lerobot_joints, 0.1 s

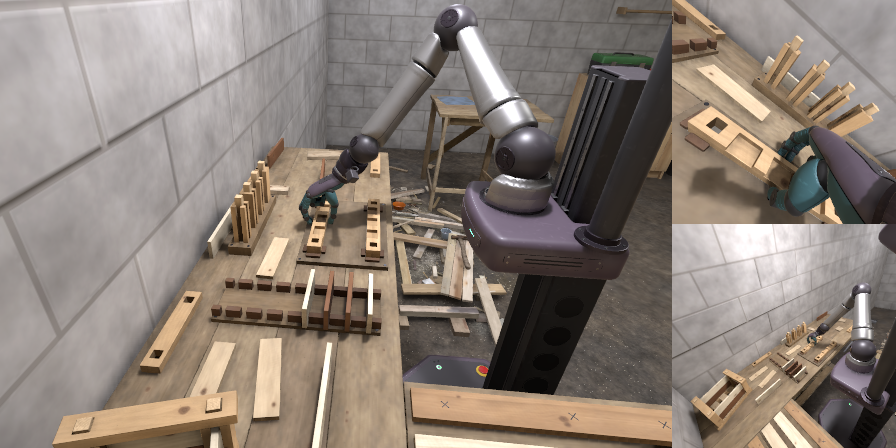R joints 60 52 38 113 30 -8 -73, 507 -153 30, -1 3 -100, 100 3 -1, 44, tips 15 17 124, 24 76 125, 7 77 125, -10 40 64, -21 39 59. Torso joints 718. Base. Camera 393 834 606, 6 -86 -51, -100 -9 3
{"j1.pos": 59.6, "j2.pos": 52.0, "j3.pos": 38.1, "j4.pos": 113.3, "j5.pos": 30.1, "j6.pos": -7.7, "j7.pos": -73.3, "grip.pos": 46, "thumb_x.pos": 15.2, "thumb_y.pos": 17.4, "thumb_z.pos": 124.5, "index_x.pos": 24.1, "index_y.pos": 76.0, "index_z.pos": 125.1, "middle_x.pos": 6.9, "middle_y.pos": 76.7, "middle_z.pos": 124.7, "ring_x.pos": -9.7, "ring_y.pos": 39.5, "ring_z.pos": 64.3, "little_x.pos": -21.3, "little_y.pos": 39.3, "little_z.pos": 59.1, "t1.pos": 717.8, "forward.pos": 0.0, "left.pos": 0.0, "turn_left.pos": 0.0}

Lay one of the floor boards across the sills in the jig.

{"j1.pos": 51.3, "j2.pos": 45.2, "j3.pos": 34.8, "j4.pos": 113.6, "j5.pos": 35.7, "j6.pos": -6.5, "j7.pos": -69.6, "grip.pos": 54, "thumb_x.pos": 15.2, "thumb_y.pos": 13.5, "thumb_z.pos": 124.5, "index_x.pos": 24.1, "index_y.pos": 79.9, "index_z.pos": 125.1, "middle_x.pos": 6.0, "middle_y.pos": 80.6, "middle_z.pos": 124.7, "ring_x.pos": -9.7, "ring_y.pos": 39.7, "ring_z.pos": 65.1, "little_x.pos": -21.0, "little_y.pos": 39.3, "little_z.pos": 59.3, "t1.pos": 717.8, "forward.pos": 0.0, "left.pos": -0.1, "turn_left.pos": 0.0}
